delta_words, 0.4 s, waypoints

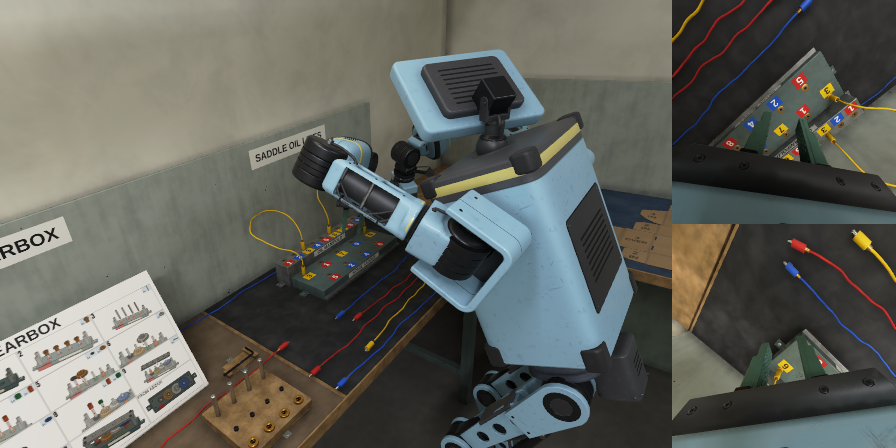R 180 621 1363, -2 97 23, 27 22 -94, 36. L 1 586 1160, -20 98 -2, -98 -20 6, 35. Base. Camera 760, -3 44 90, 100 8 0

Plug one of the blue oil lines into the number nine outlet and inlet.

R right 60 down 11 near 9 tipaway 8 ccw 12 tipright 21 open 3 L right 9 down 22 near 95 tipnear 22 cw 11 tipleft 3 open 4 B500500500
